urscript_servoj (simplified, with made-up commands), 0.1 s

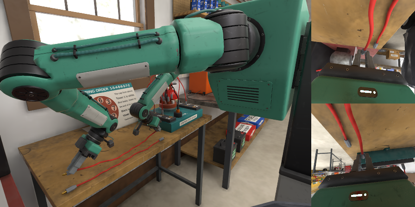R joints 84 -10 -126 76 85 -99 -9, 518 -11 57, 10 -70 -70, 99 14 -1, 15. L joints 82 53 -122 105 45 -92 -30, 516 463 56, 11 70 -70, -99 14 -1, 14. Torso joints 774. Base. Camera -88 652 446, 66 -71 -26, -74 -67 -3
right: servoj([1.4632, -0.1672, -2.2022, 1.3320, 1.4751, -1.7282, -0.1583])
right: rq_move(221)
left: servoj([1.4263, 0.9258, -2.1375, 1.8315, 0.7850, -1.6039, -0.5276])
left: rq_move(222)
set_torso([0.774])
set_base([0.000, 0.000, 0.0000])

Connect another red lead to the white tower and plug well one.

right: servoj([1.5287, -0.1179, -2.1484, 1.4206, 1.4981, -1.7389, -0.1259])
right: rq_move(255)
left: servoj([1.4845, 0.9469, -2.1080, 1.8998, 0.8427, -1.6497, -0.5404])
left: rq_move(254)
set_base([0.000, 0.000, -0.0001])
